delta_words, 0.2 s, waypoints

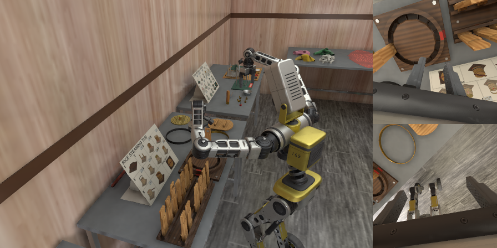R 381 715 1773, 0 100 0, 77 0 64, 110. L 34 872 1355, 0 100 0, -74 0 -67, 34. Base. Camera 1117, -2 50 87, 100 4 0

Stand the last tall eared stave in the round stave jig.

R right 0 L left 24 down 3 near 60 cw 11
